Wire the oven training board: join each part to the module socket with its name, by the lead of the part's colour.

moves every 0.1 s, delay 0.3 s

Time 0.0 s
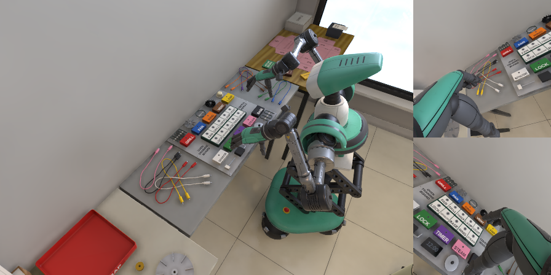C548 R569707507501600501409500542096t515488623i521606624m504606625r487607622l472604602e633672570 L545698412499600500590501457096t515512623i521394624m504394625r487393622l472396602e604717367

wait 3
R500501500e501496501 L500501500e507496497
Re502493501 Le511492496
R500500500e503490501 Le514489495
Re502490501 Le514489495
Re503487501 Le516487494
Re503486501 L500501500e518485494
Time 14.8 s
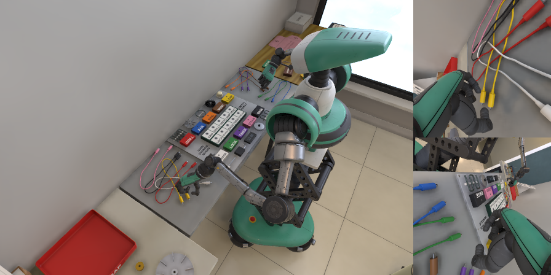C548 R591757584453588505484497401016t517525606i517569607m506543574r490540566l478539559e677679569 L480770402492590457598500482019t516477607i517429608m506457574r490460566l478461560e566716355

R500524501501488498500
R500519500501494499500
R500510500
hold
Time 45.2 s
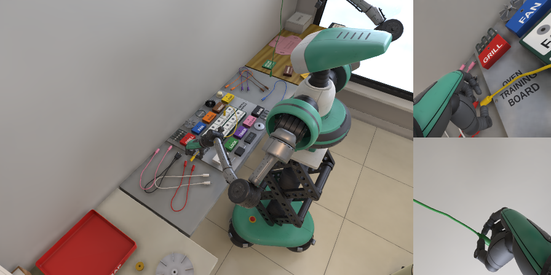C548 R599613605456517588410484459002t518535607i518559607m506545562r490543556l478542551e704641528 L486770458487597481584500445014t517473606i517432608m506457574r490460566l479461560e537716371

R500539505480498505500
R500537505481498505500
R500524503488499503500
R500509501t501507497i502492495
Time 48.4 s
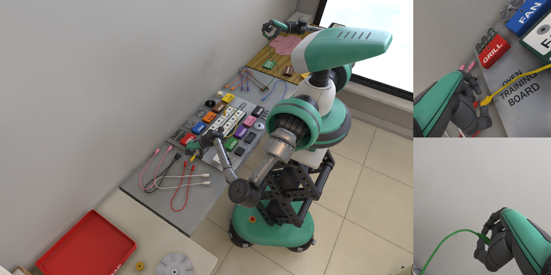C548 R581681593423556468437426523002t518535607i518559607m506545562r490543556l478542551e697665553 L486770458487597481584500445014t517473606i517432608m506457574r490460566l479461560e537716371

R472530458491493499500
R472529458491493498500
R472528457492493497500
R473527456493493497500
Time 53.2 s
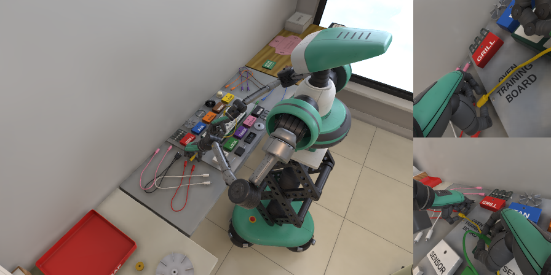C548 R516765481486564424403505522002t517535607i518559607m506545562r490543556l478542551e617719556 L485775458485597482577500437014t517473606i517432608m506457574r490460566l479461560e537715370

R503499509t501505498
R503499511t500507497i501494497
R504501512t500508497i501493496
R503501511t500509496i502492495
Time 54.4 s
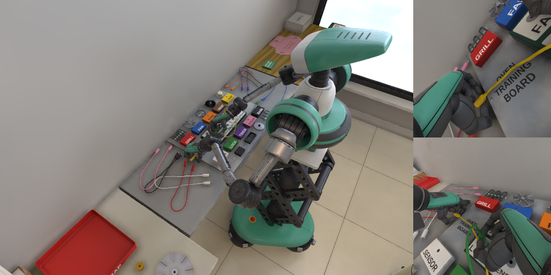C548 R517765485486565425403504522002t519535607i518559607m506545562r490543556l478542551e619716559 L485776458485597483577500437014t517473606i517432608m506457574r490460566l479461560e538715370

R503502501506500498500 Lt500499500i500502500
R504502501511500497500 L500499501t500495500i501505500
R503503501509500498500 Li501505500
R501505500504500499500 Li500505500
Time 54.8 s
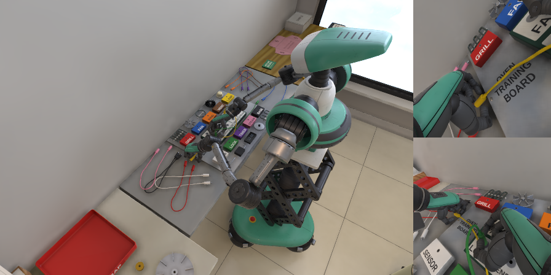C548 R517765485486565425403504522002t519535607i518559607m506545562r490543556l478542551e619716559 L485776458485597483577500437014t517473606i517432608m506457574r490460566l479461560e538715370

R501506501 Li500503500
R501506500 Lt500499500
Lt500501500i500503499
Lt501497498i501506497m500500498r500499498l500500498
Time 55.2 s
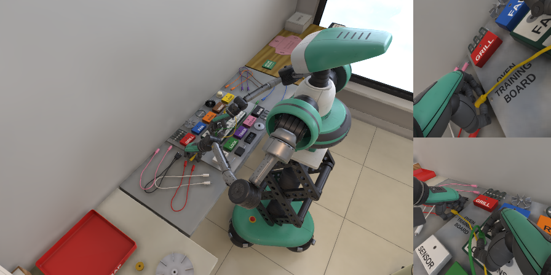C548 R517766486487572432403504522002t520535607i518559607m506545562r490543556l478542551e618717558 L485776458485597483577500437006t517468606i518438608m506457574r490460566l479461560e538715370

Lt500496500i501505500m500500501r500499500l501500500
Rt498510495 Lt500498501i500502501r500500501
Lt500497499i500503499m500499500r500500501
Lt501493496i501507495m500500497r500500497l500500498
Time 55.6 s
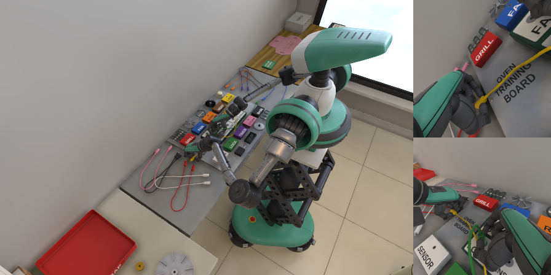C548 R517766486487572432403504522002t520535607i518559607m506545562r490543556l478542551e618717558 L485776458485597483577500437003t518468606i518441607m506457573r490460565l479461559e538715370

Lt501490494i502510493
Li502509494m500500497r500500497l501500497
Lt501488494i502511494m500500497r500500497l501500497
L500497500t501490495i502509495m500500497
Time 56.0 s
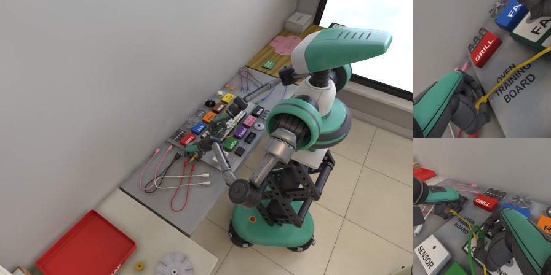C548 R517766486487572432403504522002t520535607i518559606m506545562r490543556l478542551e618717558 L485776458485597483577500437002t518467606i518442608m506456573r490460565l479461559e538715370

L500494500t500494497i501506497m500500497r500500497l500500498
Lm500500497r500500497l500500498
L500497501m500500497l500500498
L500499501m500500497r500499498l500499498
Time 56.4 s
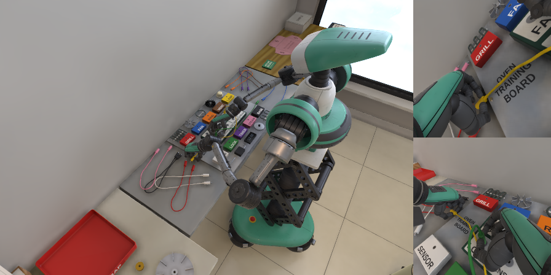C548 R517766486487572432403504522002t520535607i518559606m506545562r490543556l478542551e618717558 L485775458485597483577500437002t518466606i518442608m507457568r490460561l480461555e538715370

Lt500495498
hold
R502506501t497511494 Lm500499499r499499499l500499499
R501507501
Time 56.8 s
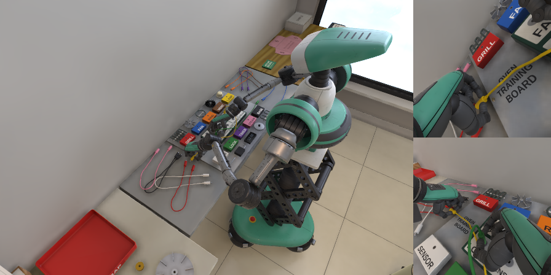C548 R517766486487572432403504522002t520535607i518559606m506545562r490543556l478542551e618717558 L485774458485597483577500437002t518466606i518442608m507456565r491460558l479461553e537715370

R501508500
Lm500499499r500499499l500499499
hold
hold
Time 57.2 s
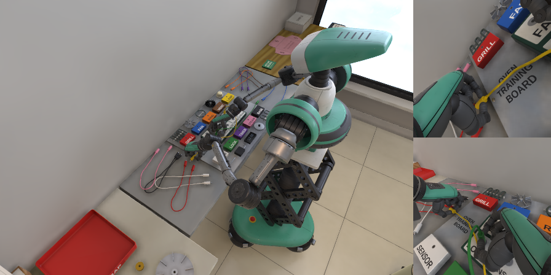C548 R517767486487572432403504522002t518535606i518559606m506545562r490543556l478542551e619717558 L485774458485597483577500437003t518467607i518442608m507456563r490458557l479459552e537715370

R500504501
R500505502
hold
Rt501511494i501492497
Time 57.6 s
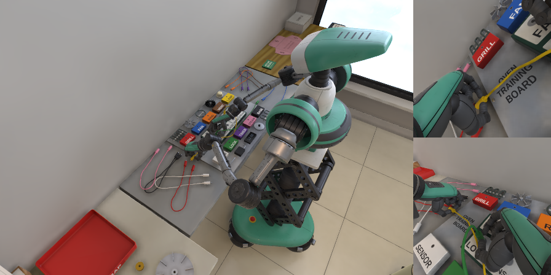C548 R517767486487572432403504522002t516535606i519559606m506545562r490543556l478542551e618717558 L485774458485597483577500437003t518467607i518442608m507455562r490458556l478458551e537715370

hold
hold
Rt501506497i501496499 L500503500
R500502500501500499500t500500499i500500499 L500505500t500496498i501504498r500499500
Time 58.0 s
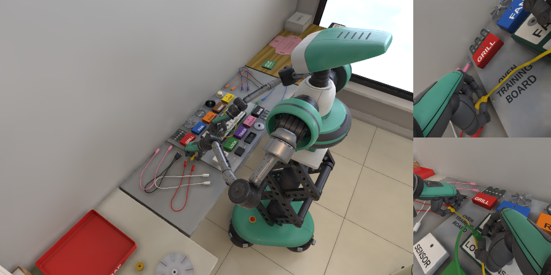C548 R517768486487572432403504522001t516535607i519557605m506545562r490543556l478542551e618717558 L485774458485597483577500437003t518467607i518442608m507455562r490458556l478458551e537715370

R500501499507500498500t500498500i500502500e494498499 Lt500499499i500501499r500499500
R500499497513499498500t500492502i499506501m500499502r500499501l500499501 L499501500t500501500i500499500r500501500
R500498496517499498500i499505502m500499505r500499502 Lt500502500i500499500r500501500
R499497497518500498500t501497500i499504502m500500506r500498506l501498505 L500500500t500503501i500498500
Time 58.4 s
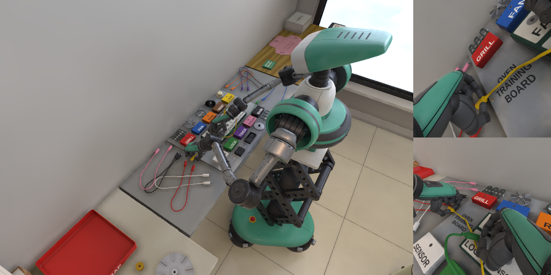C548 R517769487488573433403505523000t516538605i519556605m506545562r490543556l478542551e618717558 L485775458485597483577500437003t518467607i518442608m507455562r490457556l478458551e538715370

R499492497518500498500m500500506r500499504l501498505 L501501500t500503500i500497500
R499486497518500498500m500500506r500499503l500499503 L501503501t500499500i500498500m500501503r500501502l500501501
R499480498518500497500m500500502r500500502l500500502 Lm500501506r500501506l501502505
R500477498517500497500i500501501m500500502 Ll500501504
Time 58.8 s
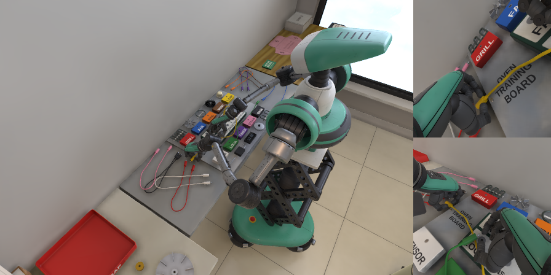C548 R517769486491585449403503523006t517531607i518561607m506544567r490541558l478540553e614717556 L485775458485597483577500437006t518469607i518441608m507455562r490458556l478458551e538715370

R500484499514499498500m500500502r500500502l501500502e481486497 Lm500500506l501502504
R500493500510499499500r500500502 Lm500500505r500500502l500501504
R500499500m500500502l500500502 Lt500499500m500501505r500500502l500501504
Rr500500502 Lr500500502l500500502
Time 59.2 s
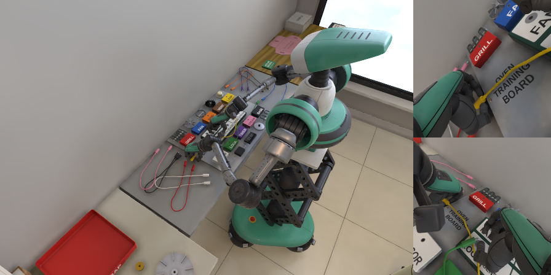C548 R517762487494596471403501523007t517531606i518563608m506544572r490541562l478539557e606713554 L485776459485597483577500437006t518468607i518439608m507456568r490459561l478460555e538716371

Lr500500502l501500501
Lt500498500i500503500r500501502
Lt499496500i500505500
Lt500496500i500503500
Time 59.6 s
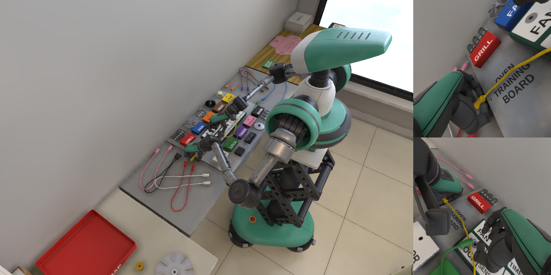C548 R517760487495598480403500522007t517531606i518563608m506544574r490541565l478539559e603711554 L485776459485597483577500437004t518467607i518439608m507457574r490459564l478461559e538716371

Lt501497498i501503498
Lt501494495i501507495m500500497r500500498l500499498
Lt501490493i502510493r500500497
Lt501491495m500500497r500500497l501500497
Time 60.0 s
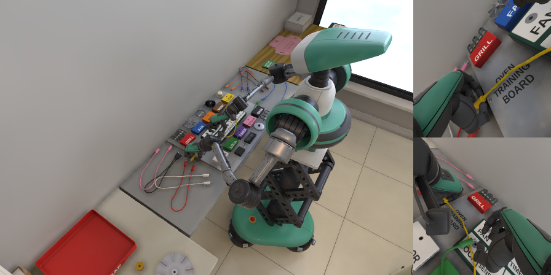C548 R517760487495598480403500522007t517531606i518563608m506544574r490541565l478539559e603711554 L485776459485597483577500437002t517465607i518441609m507457574r490460565l479461559e538716371

Lt501491496i502510495m500500497r500500497l501500498
Lm500500497r500500497l500500498
L500496500m500500497r500500497l500500498
L500493500
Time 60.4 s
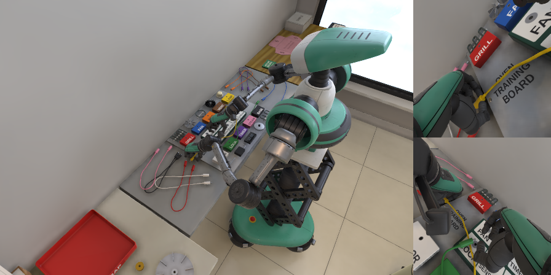C548 R517760487495598480403500522007t517531606i518563608m506544574r490541565l478539559e603711554 L485776459485597483577500437000t518464605i518441607m507457571r490460563l479461557e538716371

L500494500m500500497r500499497l500499498
hold
Lm500500497l500499498
Lm500499498r499499499
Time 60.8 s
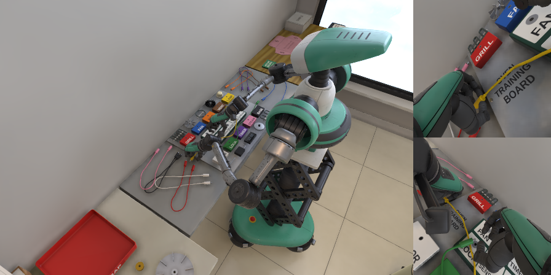C548 R517760487495598480403500522007t517531606i518563608m506544574r490541565l478539559e603711554 L485775459485597483577500437000t518464605i518441608m507457567r491460559l479461554e537715370

hold
R500499499503497500500t500495501i499504500 L500499500501503498500
R501498496508491501500 L500498501503508496500m500499499r500499499l500499499
R501497494512487502500t500497500 L499497501505512495500
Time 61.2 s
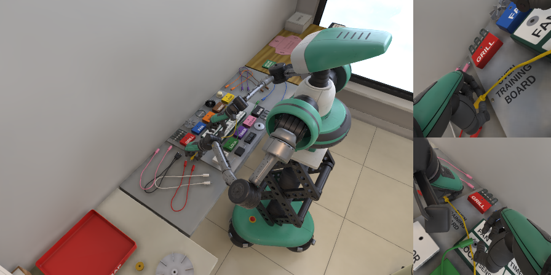C548 R517760487495598480403500522007t517531606i518563608m506544574r490541565l478539559e603711554 L485775459485597483577500437001t518464605i518441608m507456564r490459557l479459552e537715370

R501497493514485503500 L499497500506513495500
R501497493514485503500 L500497500506513495500
R501498493514485502500 L500497500506513495500
R502500494513485502500 L499497501505510496500
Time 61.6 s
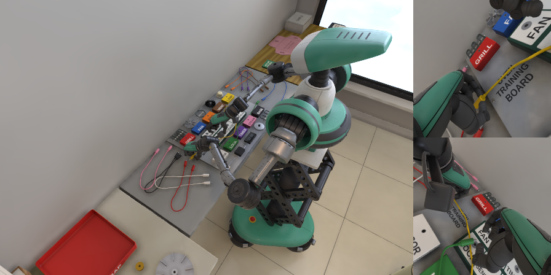C548 R517760486496599491401497510014t517527607i517567608m506544574r490541565l478539559e601709553 L485774459489599488569500428001t518464605i518441608m507455563r490458556l478458551e536712368

R501500494513485502500 L499498500503505498500
R502501493513485503500e490489497
R502502494514485503500
R502504494514485502500
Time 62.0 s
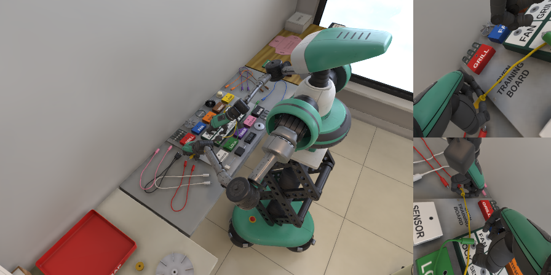C548 R518760484493599509401494487014t517527607i517567608m506544574r490541565l478539559e597705552 L485773460493600497557501418001t518464605i518441608m507455563r490458556l478458551e534705365

R502505494514485502500
R502505494513485502500
R502506494513485503500
R502505496511488502500
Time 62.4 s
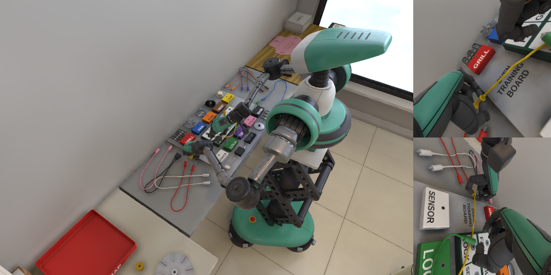C548 R518761482485595528407496463014t517527607i517567608m506544574r490541565l478539559e592701550 L485773460493600497557501418001t518464605i518441608m507455563r490458556l478458551e534705365

R501502498
hold
hold
hold
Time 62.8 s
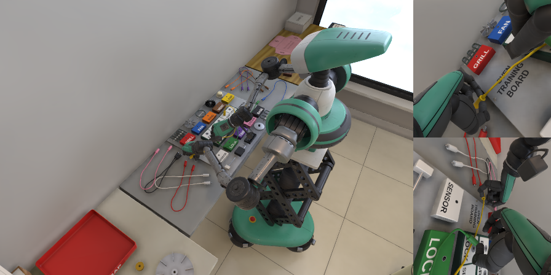C548 R518763481478590538414500449014t517527607i517567608m506544574r490541565l478539559e590699549 L485773460493600497557501418001t518464605i518441608m507455563r490458556l478458551e534705365

R501505500500501500500
R502510500500502500500
R503515499500502500500
R502516500e500506496
R501514500
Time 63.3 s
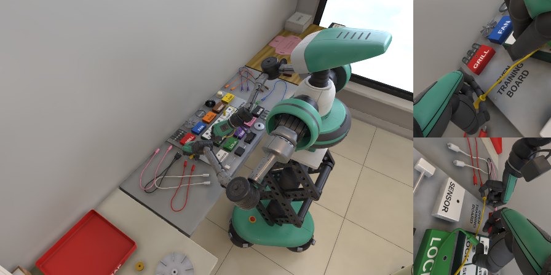C548 R519765481478590538414500450014t517527607i517567608m506544574r490541565l478539559e589700548 L485773460493600497557501418001t518464605i518441608m507455563r490458556l478458551e534705365

R500509500
hold
hold
hold
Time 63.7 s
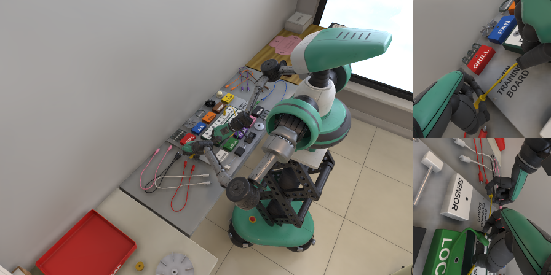C548 R519770480479590538413500450014t517527607i517567608m506544574r490541565l478539559e590702547 L485773460493600497557501418001t518464605i518441608m507455563r490458556l478458551e534705365

Rt500505500i501494500
Lt501492497i502511494r500499500
R500500501
hold
Rt500501500
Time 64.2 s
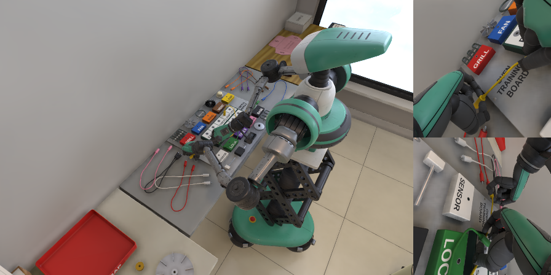C548 R519770480478590538413500450008t517531607i518563608m506544574r490541565l478539559e590702547 L485773460493600497557501418001t518464605i518441608m507455563r490458556l478458551e534705365

Rt500498499i500498499
Rt501502498i501495498m500500498r500500499l501500499
Rt500500499i500499499m500499500r500499501l501500500
Rt500504499i500497499m500500499r500500499l500500499
Rt501507497i501494497m500500497r499500497l500500498
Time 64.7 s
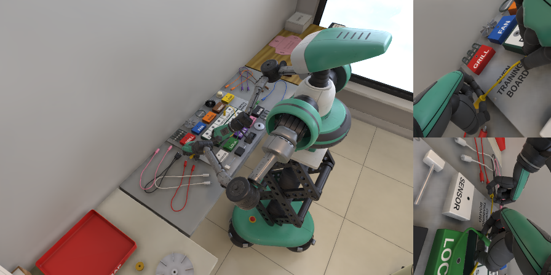C548 R519770481478590538413500450006t517532606i518561608m506544574r490541565l478539559e590702547 L485773460493600497557501418001t518465606i518442608m507455563r490457556l478458551e534705365

Rt501510496i502491495m500500497
Rm500500497r500500497l501501497
Rt501510496i502490495m500500497r500500497
Rm500500497l501501498
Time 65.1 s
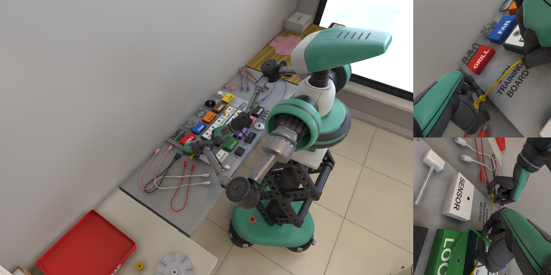C548 R519770481478590538413500450002t518534605i519558607m506544572r490540563l479539558e590702547 L485773460493600497557501418001t518465606i518442608m507455563r490457556l478458551e534705365

R500498500m500500497r500500497l500500498
R500494500m500500497l500500498
R500493500
Rm500500497r500501498l500501498
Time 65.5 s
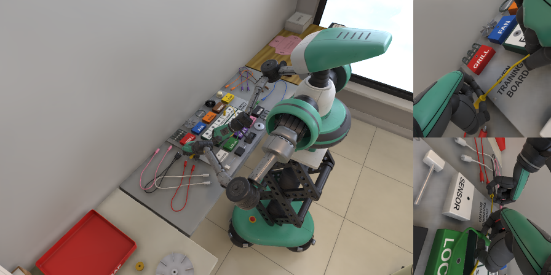C548 R519770481478590538413500450001t518535606i520558607m507544568r490540560l479540555e590702547 L485773460493600497557501418001t518465606i518442608m507455563r490457556l478458551e534705365

hold
hold
R503492500493504499500m500501499r500501499l500501499
R505484500487508499500
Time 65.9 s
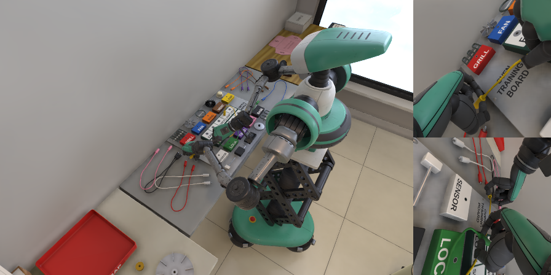C548 R519768480478590538413500450001t518535606i520558607m507544565r490541558l479540553e590702547 L485773460493600497557501418001t518465606i518442608m507455563r490457556l478458551e534705365

R507483500483510498500
R507487500483510498500r499501499
R507490500483510498500
R506491499483510499500e515506511 L500500500
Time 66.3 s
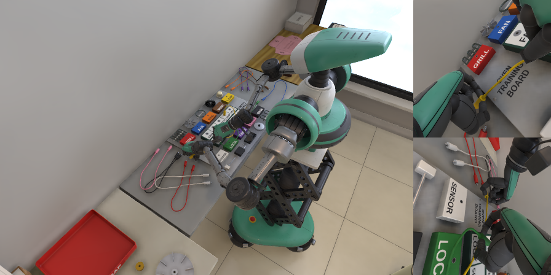C548 R520766480481593532411497455001t518535606i520558607m507544563r490542556l478542551e592702549 L485773460493600497557501418001t518465606i518442608m507455563r490457556l478458551e534705365

R506494500483510499500e515506510
R506495500483510498500
R507496500483510498500
R507497499483510498500
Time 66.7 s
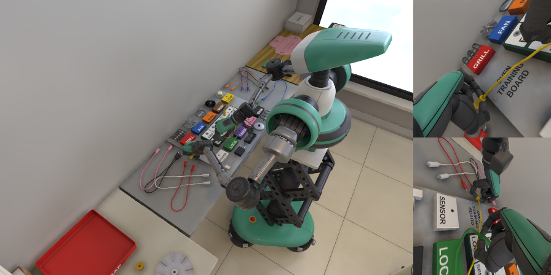C548 R523761479486599508405489472001t518535606i520558607m507545563r490543556l478542551e599705555 L485773460493600497557501418001t518465606i518442608m507455563r490457556l478458551e534705365

R507499500483510498500
R506500500483510498500
R506500500483510499500
R507500499483510499500
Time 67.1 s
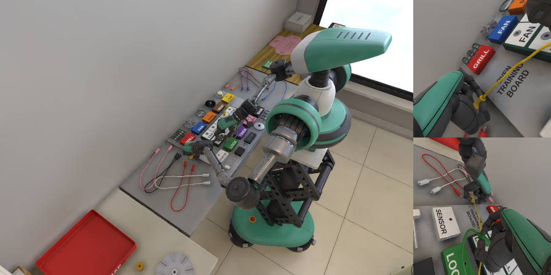C548 R526759478488599489402486486001t518535606i520558607m507545563r490543556l478542551e605708557 L485773460493600497557501418001t518465606i518442608m507455563r490457556l478458551e534705365

R507502499483510498500
R507502499483510498500
R507502499483509499500
R507503499483509499500
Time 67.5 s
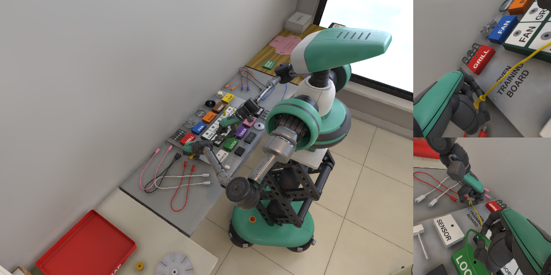C548 R528759477486593465401487506001t518535606i520558607m507545563r490543556l478542551e616715558 L485773460493600497557501418001t518465606i518442608m507455563r490457556l478458551e534705365

R507503499483510498500e521511498
R507503499483510498500
R507503499483510499500
R507504499484509499500
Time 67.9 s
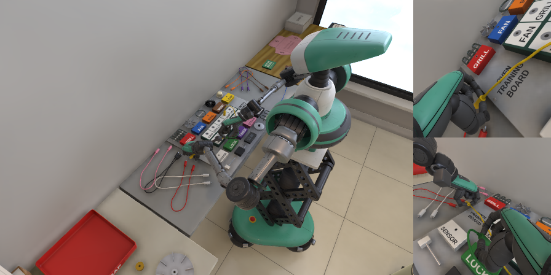C548 R531760475482582446403493521001t518535606i520558607m507545563r490543556l478542551e624721557 L485773460493600497557501418001t518465606i518442608m507455563r490457556l478458551e534705365

R504502499490506499500
hold
hold
R500500500500500500500
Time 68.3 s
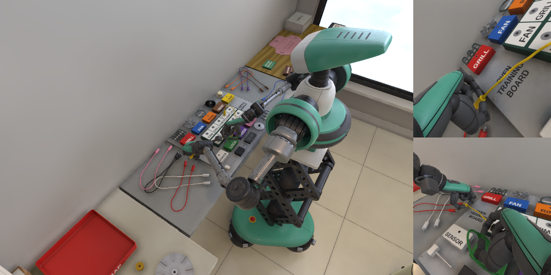C548 R533760474475569432406501535001t518535606i520558607m507545563r490543556l478542551e633725555 L485773460493600497557501418001t518465606i518442608m507455563r490457556l478458551e534705365

hold
R502502501
R504505502
R504508503
R502507502
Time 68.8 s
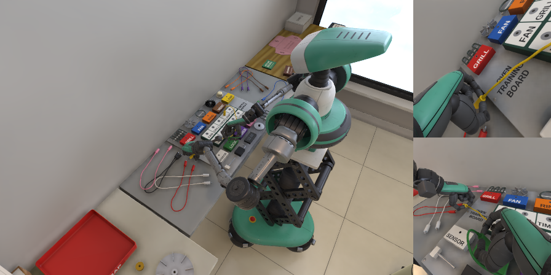C548 R533761474475568431407502536001t518535606i520558607m507545563r490543556l478542551e633725555 L485773460493600497557501418001t518465606i518442608m507455563r490457556l478458551e534705365

R499506500
R498506499
R497506499
R498505500
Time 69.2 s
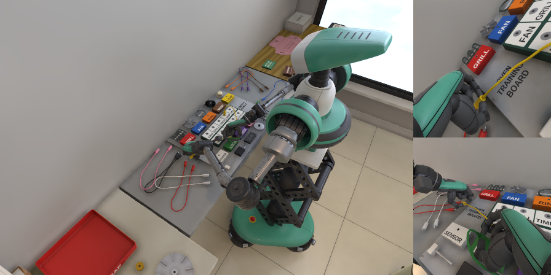C548 R534763475475568431407502536001t518535606i520558607m507545563r490543556l478542551e634726555 L485773460493600497557501418001t518465606i518442608m507455563r490457556l478458551e534705365

R499504501
R500503502
R501503504
R502502507
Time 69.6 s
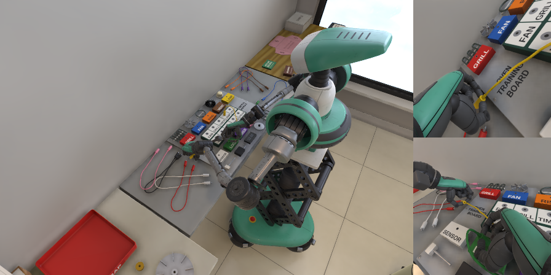C548 R533765475475568431407502536001t518535605i520558607m507545563r490543556l478542551e634727554 L485773460493600497557501418001t518465606i518442608m507455563r490457556l478458551e534705365

R503502508
R503502509 Lt501492497i502511493
R503503508
hold
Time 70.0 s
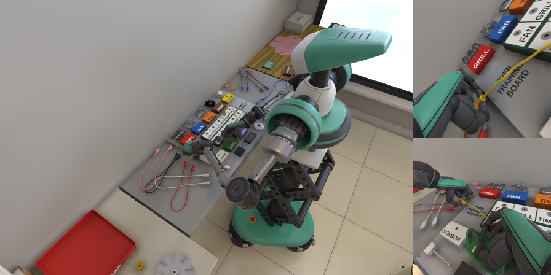C548 R534765475474567431407501536001t519535605i520558607m507545563r490543556l478542551e634726554 L485773460493600497557502418001t518465606i518442608m507455563r490457556l478458551e534705365

hold
hold
R502503503504501498500
R502502504508501496500e492495504
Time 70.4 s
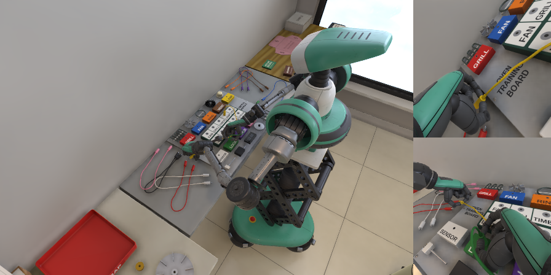C548 R534765477474567431407501536002t520535606i520558608m507545563r490543556l478542551e636725556 L485773460493600497557502418001t518465606i518442608m507455563r490457556l478458551e534705365

R502503503507500497500
R501504502
R501505501501500499500
R501506500
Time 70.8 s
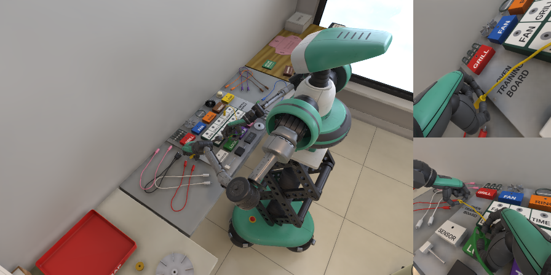C548 R535765478476572435407501536002t519535606i520559608m507545563r490543556l478542551e633724557 L485773460493600497557501418001t518465606i518442608m507455563r490457556l478458551e534705365

hold
hold
R501505501
hold
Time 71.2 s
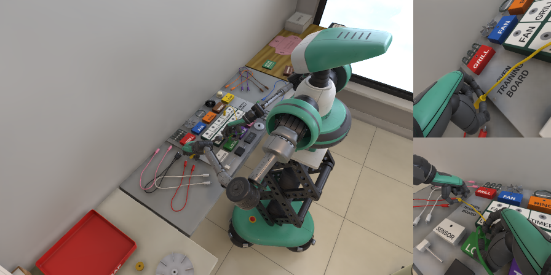C548 R535766478476573436407501536002t519535606i520559608m507545563r490543556l478542551e633724556 L485773460493600497557502418001t518465606i518442608m507455563r490457556l478458551e534705365

hold
R501503501t500506498i500494498
R501502501501500499500t499500500i500499500
R501502500506500497500t500499500i500501500
